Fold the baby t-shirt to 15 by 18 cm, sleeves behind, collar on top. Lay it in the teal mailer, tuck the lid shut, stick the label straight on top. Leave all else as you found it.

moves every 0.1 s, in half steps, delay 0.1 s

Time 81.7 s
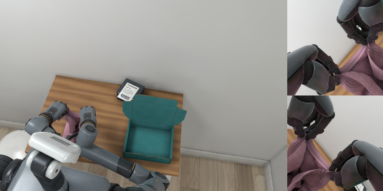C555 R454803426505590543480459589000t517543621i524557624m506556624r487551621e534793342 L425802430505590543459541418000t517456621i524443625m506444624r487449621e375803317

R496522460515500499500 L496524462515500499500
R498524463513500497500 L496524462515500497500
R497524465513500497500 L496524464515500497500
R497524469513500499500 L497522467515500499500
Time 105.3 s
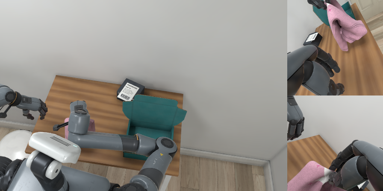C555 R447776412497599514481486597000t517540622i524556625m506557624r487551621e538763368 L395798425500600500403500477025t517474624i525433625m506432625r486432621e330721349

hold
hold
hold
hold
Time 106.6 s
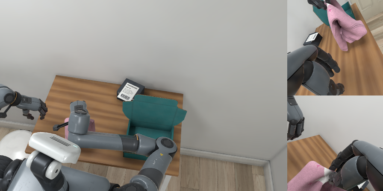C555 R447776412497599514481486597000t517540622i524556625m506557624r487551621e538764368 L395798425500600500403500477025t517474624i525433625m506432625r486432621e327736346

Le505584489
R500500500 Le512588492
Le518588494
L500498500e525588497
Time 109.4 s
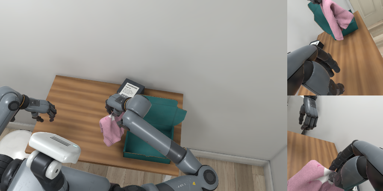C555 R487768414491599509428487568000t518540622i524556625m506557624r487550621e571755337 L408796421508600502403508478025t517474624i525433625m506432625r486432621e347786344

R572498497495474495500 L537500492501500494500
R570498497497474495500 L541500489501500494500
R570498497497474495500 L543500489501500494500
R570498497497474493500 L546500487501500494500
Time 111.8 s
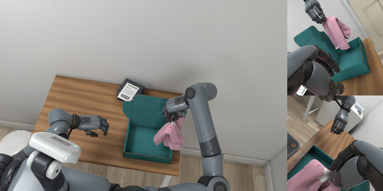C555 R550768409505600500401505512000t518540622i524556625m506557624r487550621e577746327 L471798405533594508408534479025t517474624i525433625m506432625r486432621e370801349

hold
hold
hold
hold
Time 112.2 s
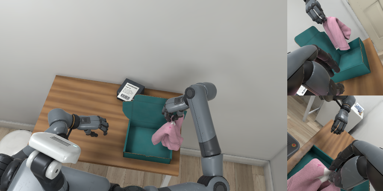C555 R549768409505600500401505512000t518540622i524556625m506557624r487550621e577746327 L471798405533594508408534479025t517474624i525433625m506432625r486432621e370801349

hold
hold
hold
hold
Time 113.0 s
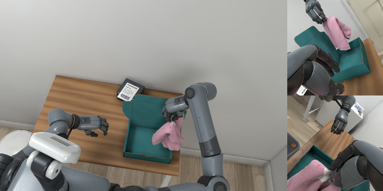C555 R549768409505600500401505512000t518540622i524556625m506557624r487550621e577746327 L471798405533594508408534479025t517474624i525433625m506432625r486432621e370801349

hold
hold
hold
hold
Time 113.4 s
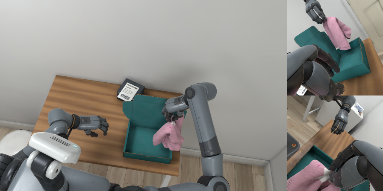C555 R549768409505600500401505512000t518540622i524556625m506557624r487550621e577746327 L471798405533594508408534479025t517474624i525433625m506432625r486432621e370801349

hold
hold
hold
hold
hold
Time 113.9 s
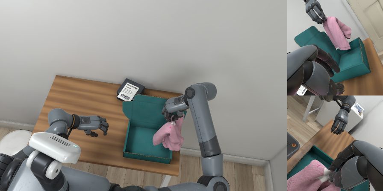C555 R549768409505600500401505512000t518540622i524556625m506557624r487550621e577746327 L471798405533594508408534479025t517474624i525433625m506432625r486432621e370801349

hold
hold
hold
hold
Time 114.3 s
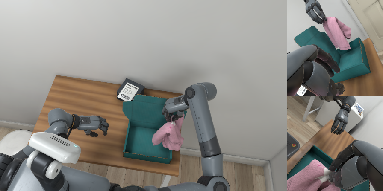C555 R549768409505600500401505512000t518540622i524556625m506557624r487550621e577746327 L471798405533594508408534479025t517474624i525433625m506432625r486432621e370801349

hold
hold
hold
hold
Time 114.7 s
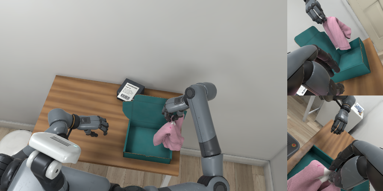C555 R549768409505600500401505512000t518540622i524556625m506557624r487550621e577746327 L471798405533594508408534479025t517474624i525433625m506432625r486432621e370801349

hold
hold
hold
R513500499
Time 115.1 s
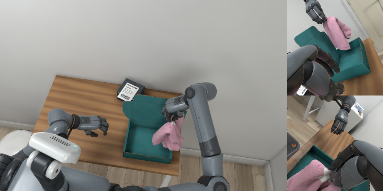C555 R549768409505600500401505512000t518540622i524556625m506557624r487550621e577746327 L471798405533594508408534479025t517474624i525433625m506432625r486432621e370801349

R525498497
R529498496500500502500
R531498497e503488495
R533500497500500502500
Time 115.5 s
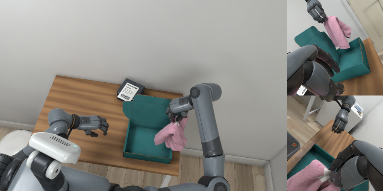C555 R555767409504600500401504512000t518540622i524556625m506557624r487550621e577746326 L471798405533594508408534479025t517474624i525433625m506432625r486432621e370801349

R533498497
R534498495500500502500
R534498495
R533500497500500502500
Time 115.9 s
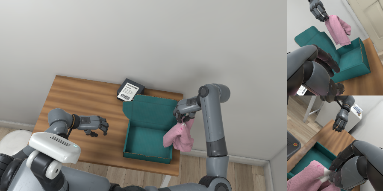C555 R563767408502600500401502512000t518540622i524556625m506557624r487550621e577744325 L471798405533594508408534479025t517474624i525433625m506432625r486432621e370801349

R531500497
R529500498502498502500
R527498498
R523498497500500500500
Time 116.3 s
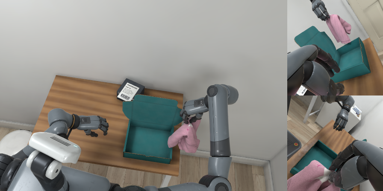C555 R570767407500600500401500512000t518540622i524556625m506557624r487550621e577744326 L471798405533594508408534479025t517474624i525433625m506432625r486432621e370801349

R521500498
R515502499
R508504500e502486498
R506510499e503486495
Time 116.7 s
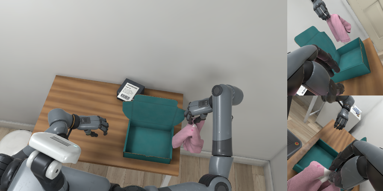C555 R573768407500600500401500512000t518540622i524556625m506557624r487550621e577742326 L471798405533594508408534479025t517474624i525433625m506432625r486432621e370801349

R506516499500500500500e502494492
R504526499e501504496
R506532501e499508494
R504536501
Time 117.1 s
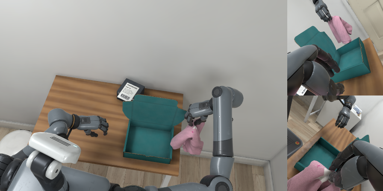C555 R575773407500600500401500512000t518540622i524556625m506557624r487550621e578742325 L471798405533594508408534479025t517474624i525433625m506432625r486432621e370801349

R502536500
R502530500
R500522502
R494514501
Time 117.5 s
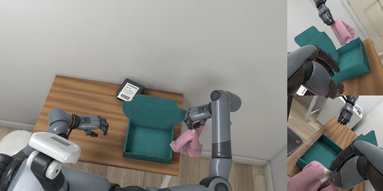C555 R575779407500600500401500512000t518540622i524556625m506557624r487550621e577745324 L471798405533594508408534479025t517474624i525433625m506432625r486432621e370801349

R487510501
R479506504500500498500
R471504504501500496500
R462502504501500496500
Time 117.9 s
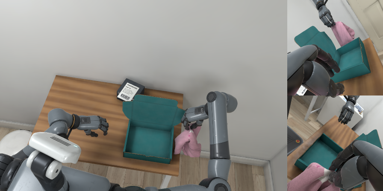C555 R571782408502600500401502512000t518540622i524556625m506557624r487550621e577746324 L471798405533594508408534479025t517474624i525433625m506432625r486432621e370801349

R456502505499500496500
R454504506499500496500
R451504508499500496500
R449504507501500496500
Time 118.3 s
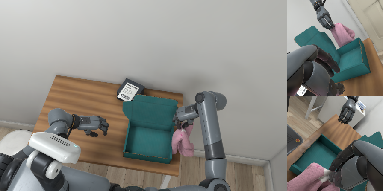C555 R562782409505600499401505512000t518540622i524556625m506557624r487550621e577747324 L471798405533594508408534479025t517474624i525433625m506432625r486432621e370801349

R450502505501500496500
R454504504499500496500
R460504506499500494500
R464506504e499498506
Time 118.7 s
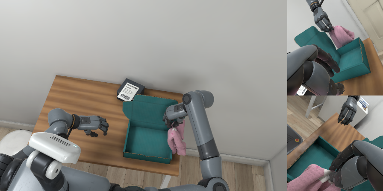C555 R551784411510600499401510512000t518540622i524556625m506556624r487550621e577748325 L471798405533594508408534479025t517474624i525433625m506432625r486432621e370801349

R467506503501500496500
R469508503 L500500498
R471510504499500496500
R473512502499500496500e494516511
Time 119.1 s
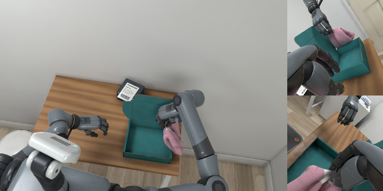C555 R544785411513599499402513512000t518540622i524556625m506556624r487550621e576749327 L471798405533594508408534479025t517474624i525433625m506432625r486432621e370801349

R475512503501500496500e494518509
R477512503501500496500
R477512503499500496500
R477512501
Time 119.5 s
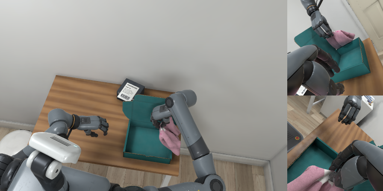C555 R539788412516599498402516512000t518540622i524556625m506556624r487550621e575752329 L471798405533594508408534479025t517474624i525433625m506432625r486432621e370801349

R477514501500500498500
R481514502501500496500
R483512502499500496500
R483510502
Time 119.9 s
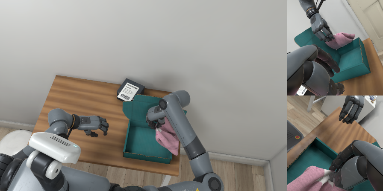C555 R534791413518598498403519512000t518540622i524556625m506556624r487550621e574753331 L471798405533594508408534479025t517474624i525433625m506432625r486432621e370801349

R484510501500500498500
R485510501501500496500
R487510501
R494506501
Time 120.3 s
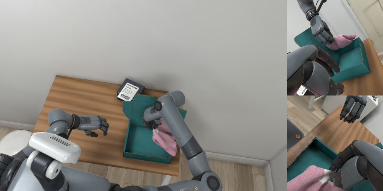C555 R531794413520598498403521512000t518540622i524556625m506556624r487550621e573754332 L471798405533594508408534479025t517474624i525433625m506432625r486432621e370801349

hold
hold
hold
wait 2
R491502502500500502500
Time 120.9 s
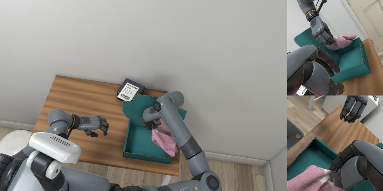C555 R531794413520598498403520512000t518540622i524556625m506556624r487550621e573755332 L471798405533594508408534479025t517474624i525433625m506432625r486432621e370801349

R483506502499500504500
R479510504501500504500
R477512503501500506500
R477514503500500508500
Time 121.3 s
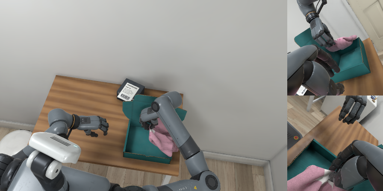C555 R527796414517599498402517512000t518540622i524556625m506556624r487550621e572757333 L471798405533594508408534479025t517474624i525433625m506432625r486432621e370801349

R476516505502500511500
R474518505502500511500
R474518505502500511500
R476518505503500513500
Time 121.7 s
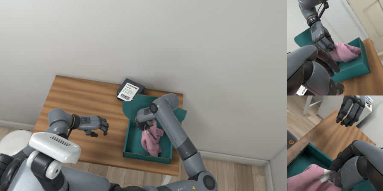C555 R521800415509600499401509512000t518540622i524556625m506556624r487550621e571760333 L471798405533594508408534479025t517474624i525433625m506432625r486432621e370801349

R479520504503500515500
R481522504501500515500
R481522504501498515500
R483522502503500515500
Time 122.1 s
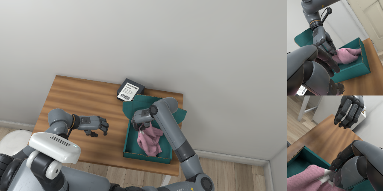C555 R516805416498600500401498512000t518541622i524556625m506556624r487550621e569765333 L471798405533594508408534479025t517474624i525433625m506432625r486432621e370801349

R485522503503500513500
R487522501501500513500
R489520502501500513500
R491518502501500513500
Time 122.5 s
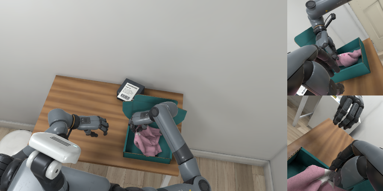C555 R513809417489599501401489512000t518541622i524556625m506557624r487550621e568768332 L471798405533594508408534479025t517474624i525433625m506432625r486432621e370801349

R494516501502500511500
hold
hold
hold
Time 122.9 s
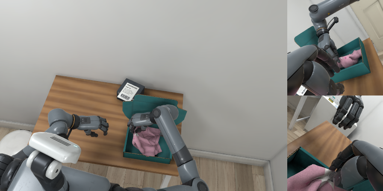C555 R512811417483599503402483512000t518541622i524556625m506557624r487550621e566771331 L471798405533594508408534479025t517474624i525433625m506432625r486432621e370801349

R500500500
R500502500
R500508500499500504500
R502514498501500506500
R504520499501500506500
R506524499501500506500
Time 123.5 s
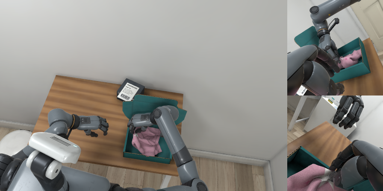C555 R512813417481598503403481512000t518541622i524556625m506557624r487550621e566772330 L471798405533594508408534479025t517474624i525433625m506432625r486432621e370801349

R506526499500500508500
R506526499502500509500
R504526499502500509500
R504524499500500508500
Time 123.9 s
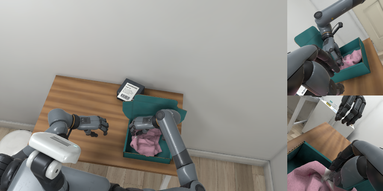C555 R513819417474597504404474512000t518541622i524556625m506557624r487550621e564775329 L471798405533594508408534479025t517474624i525433625m506432625r486432621e370801349

R504522499501500506500
R504518501501500504500
R502510500
R500502500500500502500
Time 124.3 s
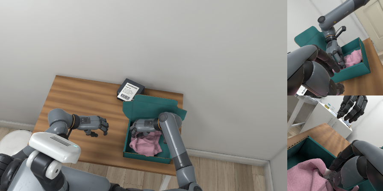C555 R514824417470595504405470512000t518541622i524556625m506557624r487550621e563777328 L471798405533594508408534479025t517474624i525433625m506432625r486432621e370801349

hold
hold
R494494501
R489488502
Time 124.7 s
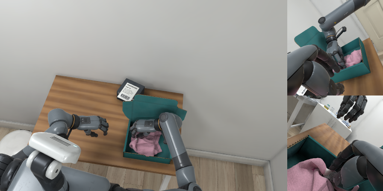C555 R514824417469595504406469512000t518541622i524557625m506557624r487550621e563777329 L471798405533594508408534479025t517474624i525433625m506432625r486432621e370801349

R485484501
R484482501
R485484501
R487486501
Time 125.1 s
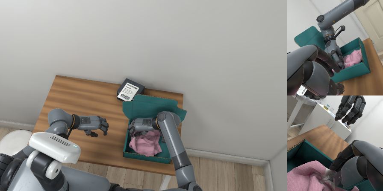C555 R510820417469595504406469512000t518541622i524557625m506557624r487550621e563777329 L471798405533594508408534479025t517474624i525433625m506432625r486432621e370801349

hold
R498498500
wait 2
Rt503522490m500492497
Rt501512495i499491496m500498498r499506500
Rt500494500i501506499m500508500r499517501
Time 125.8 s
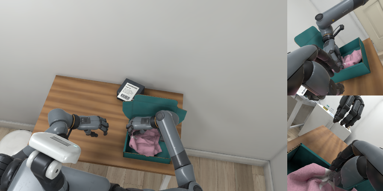C555 R509819417469595504406469512000t518541622i524556625m506557625r487550621e563777329 L471798405533594508408534479025t517474624i525433625m506432625r486432621e370801349

Rt499482502i501513500m500511500r498519500
Rt499479502i501516500m500514500r499513500
Rt499484501r499508499
Rt500494500i500504500m500505500
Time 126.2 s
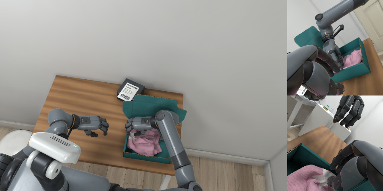C555 R509819417469595504406469512029t517524624i526570625m506569624r485569621e563777329 L471798405533594508408534479025t517474624i525433625m506432625r486432621e370801349

hold
Rt500501500
hold
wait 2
R500488500500500498500e508488502
